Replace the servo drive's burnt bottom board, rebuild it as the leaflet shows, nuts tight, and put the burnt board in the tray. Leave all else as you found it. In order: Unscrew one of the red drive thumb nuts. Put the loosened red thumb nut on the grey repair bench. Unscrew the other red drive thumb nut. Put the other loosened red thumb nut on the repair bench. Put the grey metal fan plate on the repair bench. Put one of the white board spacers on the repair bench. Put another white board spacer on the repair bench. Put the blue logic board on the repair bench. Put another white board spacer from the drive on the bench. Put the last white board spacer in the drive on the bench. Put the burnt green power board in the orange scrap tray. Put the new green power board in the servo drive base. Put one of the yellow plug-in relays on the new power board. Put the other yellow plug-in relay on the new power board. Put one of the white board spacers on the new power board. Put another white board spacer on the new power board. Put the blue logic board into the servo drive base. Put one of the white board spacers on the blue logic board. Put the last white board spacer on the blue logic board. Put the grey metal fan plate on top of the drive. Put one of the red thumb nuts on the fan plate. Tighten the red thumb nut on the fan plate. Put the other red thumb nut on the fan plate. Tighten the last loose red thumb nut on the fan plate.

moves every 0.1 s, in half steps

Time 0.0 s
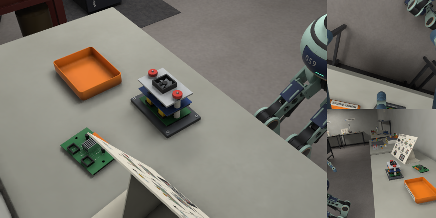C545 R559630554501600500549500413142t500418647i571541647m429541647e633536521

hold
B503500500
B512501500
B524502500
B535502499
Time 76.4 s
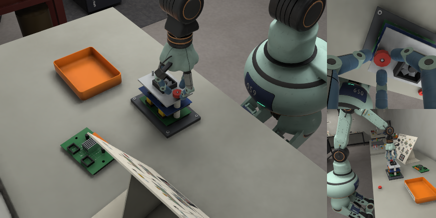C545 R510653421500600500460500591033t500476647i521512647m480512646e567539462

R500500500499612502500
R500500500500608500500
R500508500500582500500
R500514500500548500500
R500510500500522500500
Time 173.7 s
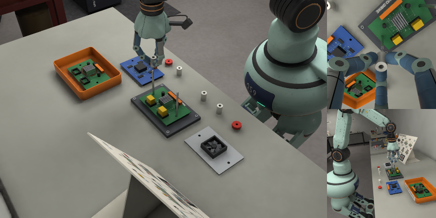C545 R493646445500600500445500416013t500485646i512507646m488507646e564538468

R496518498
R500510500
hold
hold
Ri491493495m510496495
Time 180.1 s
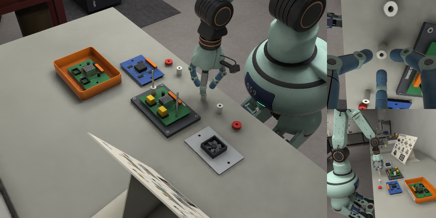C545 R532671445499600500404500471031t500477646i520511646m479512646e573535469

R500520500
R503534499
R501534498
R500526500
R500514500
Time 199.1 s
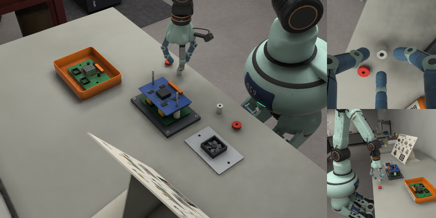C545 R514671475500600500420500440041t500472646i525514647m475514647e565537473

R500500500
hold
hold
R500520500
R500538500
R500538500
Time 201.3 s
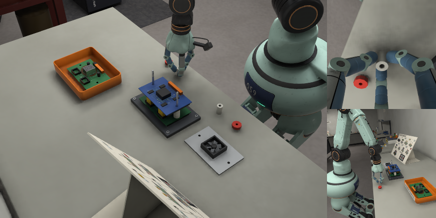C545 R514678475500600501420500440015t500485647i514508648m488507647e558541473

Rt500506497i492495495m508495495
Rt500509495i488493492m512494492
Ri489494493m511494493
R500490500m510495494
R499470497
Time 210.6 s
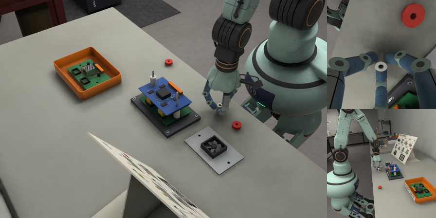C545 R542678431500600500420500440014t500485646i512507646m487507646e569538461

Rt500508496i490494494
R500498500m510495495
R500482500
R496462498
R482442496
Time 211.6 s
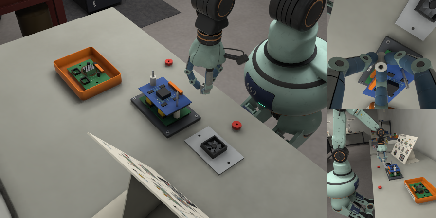C545 R526653426500600500420500440013t500485646i512507646m487507646e577534469

R426448479
R430458481i491493494
R441474484
R458490490
R477506494
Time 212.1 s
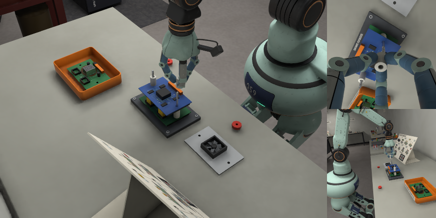C545 R511646422501600500420500440013t500485646i512507646m487507646e571537465

R493518497
R500516500
R500506500499502502500
hold
hold
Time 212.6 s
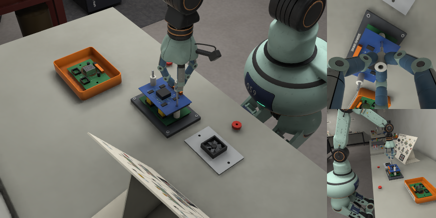C545 R510648422500600500419500441013t500485646i512507646m487507646e569537464

hold
R501502498
R503506499
R503508499i492493495m510496495
R500508500
R498506499
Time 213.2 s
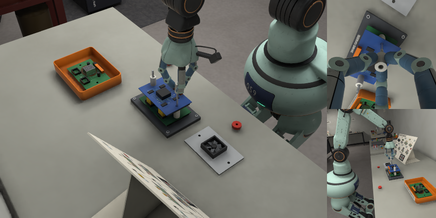C545 R510650421500600500419500441013t500485646i512506646m487508646e569538464

R500506500
R500508500
R500508500
hold
hold
hold
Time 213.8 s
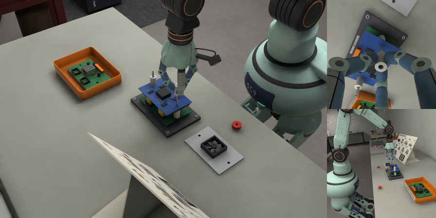C545 R510651421500600500419500441013t500485646i512506646m488508646e568538463

R500518500
R500534500
R500544500
R500544500i491495495m509494495
R500536500
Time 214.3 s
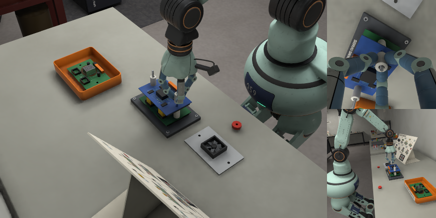C545 R510660421500600500419500441013t500485646i513506646m488508646e564540460

R500522500
R500510500
hold
hold
Rt500506497i493495497m507496497
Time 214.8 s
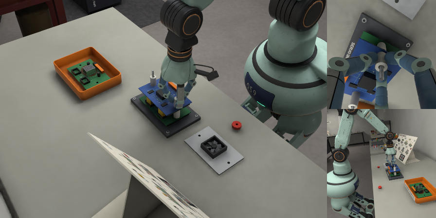C545 R510663421500600500419500441013t500485646i512507646m487508646e562541459

Rt500502499i498498499m502499499
Rt500499500i501501500m499501500
Rt500497500i503502500m497502500
Rt500495500i504502500m496502500
Rt500482500i516509500m485509500
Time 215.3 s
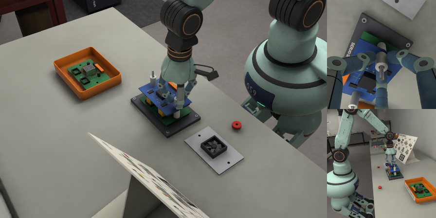C545 R510663421500600500419500441021t500481646i516509646m484510646e562541459

Rt500475500i522512500m479512500
Rt500480500
Rt500489500m489506500
hold
R500498500
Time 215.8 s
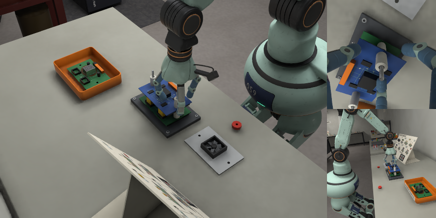C545 R510663421500600500419500441068t500458646i536520646m464521646e562541459

R500478500i500501500
R502456501
R502448501
R503450497
R515466482
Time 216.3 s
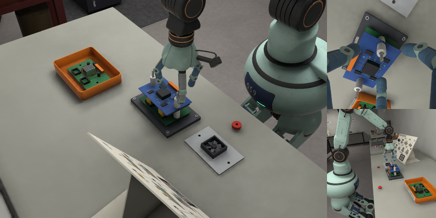C545 R511651421499600500419499441068t500458646i536521646m464521646e567538463

R528486467
R546506447
R562518432
R566532427
R566544429
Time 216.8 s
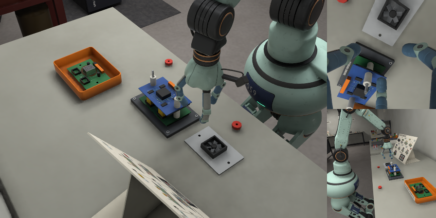C545 R526656405499600501419500441068t500458646i536521646m464521646e569539459

R556556435
R545564450
R527560470
R509548489498498499500
R501528498
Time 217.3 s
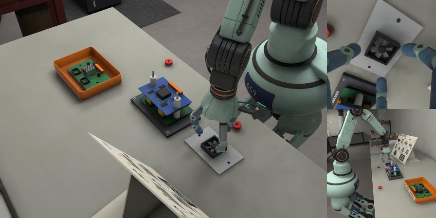C545 R534670396500600500420500440068t500458646i536521646m464521646e565544448

hold
hold
hold
R500512500
R500526500
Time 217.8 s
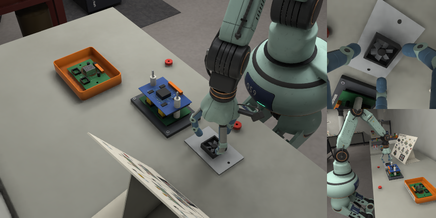C545 R534672396500600500420500440068t500458646i536521646m464521646e564545446

R500532500
R500532500
R500526500
R500516500
R500508500
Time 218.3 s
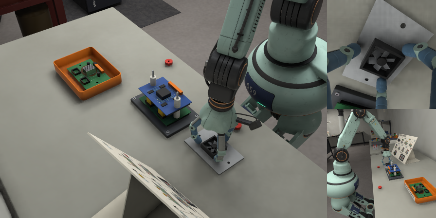C545 R534679396500600500420500440068t500458646i536521646m464521646e562548443

hold
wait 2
Rt500511500i490494500m510494500
hold
Rt500512500i490494500m510494500
Rt500498500i498499499m501500499
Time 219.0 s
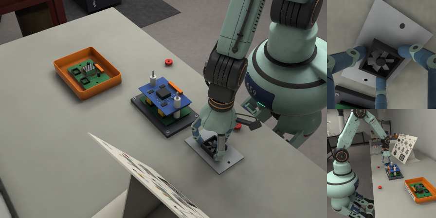C545 R534679396500600500420500440054t500467647i531518647m469517647e561548442

Rt500502498i491496497m508496497
Rt500508496i484492494m515492494
R500488500t500511496i483491493m517491494
R499466502m517493494
R498440505i484492494
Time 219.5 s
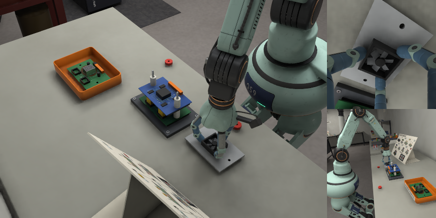C545 R534676396500600500420500440052t500467645i530516646m469515646e563546444

R492416512
R481404522
R468406536
R457416551
R448430560
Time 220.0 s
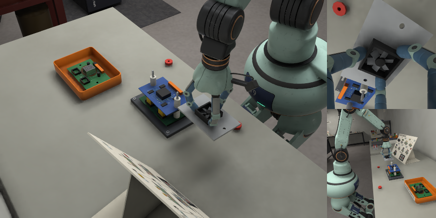C545 R528652404500600499420499440052t500467645i530516646m470515646e571538459

R442446570
R435462576
R433476579
R430488580
R435504574
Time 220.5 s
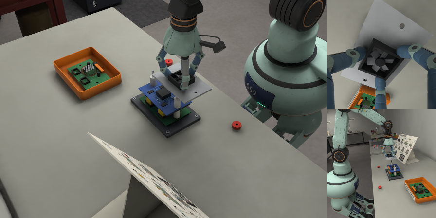C545 R510643424500600499420499440052t500467645i530516646m470515646e572536467

R445516563
R462524544
R482530520i484494495
R496526505
hold
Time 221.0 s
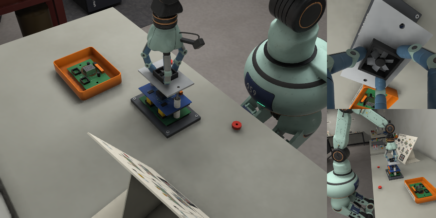C545 R502649433500600499420500440052t500468645i530516646m469515646e567538466

hold
hold
R500502500
R497506497503500499500m517494494
R497506497
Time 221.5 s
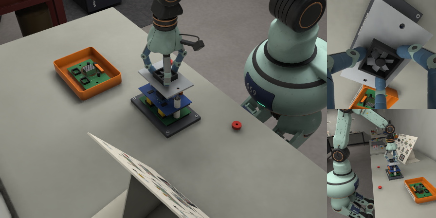C545 R501650433500600500420500440052t500468645i530516646m470516646e566538465

R499506497
R500506500
R500506500
R500506500
R500508500
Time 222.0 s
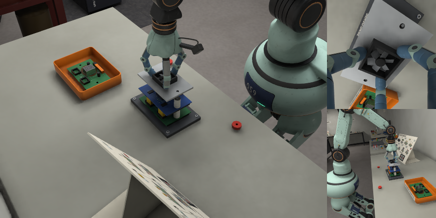C545 R501652433500600501420501440052t500468645i530516646m470516646e565539465

R500506500
hold
Ri483494494m518495494
hold
hold
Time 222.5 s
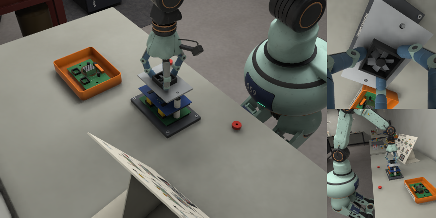C545 R501652433500600501420501440052t500468645i531517646m470516646e564539465

R500508500
R500518500
R500520500
R500514500
hold
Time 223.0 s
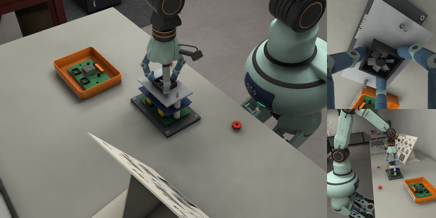C545 R501656433500600501420501440052t500468645i531517646m470517646e562540464

hold
R500500500
hold
Rt500506498i486495496m513495496
Rt500502500i495498499m505498499
Rt500499500i501501500m499501500
Rt500497500i503502500m497502500
Rt500495500i504502500m496503500
Rt500492500i505503500m495503500
Rt500494501i503503500
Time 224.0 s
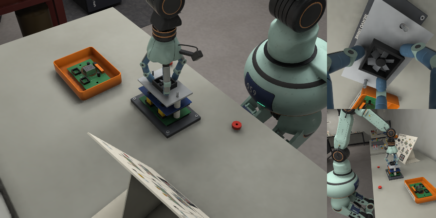C545 R501656433500600501420501440062t500463645i535519646m466519646e562540464

Rt500496501
R500498500t500498501m499501501
R500488500
R500478500
R500478500i500500501
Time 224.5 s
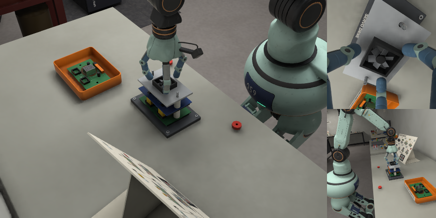C545 R501654433500600501420500440068t500458646i536521646m463521647e563539464

R500482500
hold
hold
R500500500
hold
R502498501t500506500i494497500m506497500
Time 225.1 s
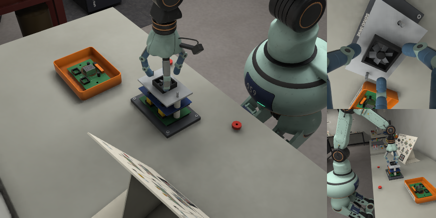C545 R501651433500600501420501440068t500458646i536521647m463521647e565539465

R500488509500498500500t500512500i489494500m511494500
R501478522500494500500t500512500i489494500m511494500
R504480548500490500500t500501500i498498499m502499499
R506488573500484500500t500506498i492495497m508495497
R507498587500480500500t500502500i497498499m503498499
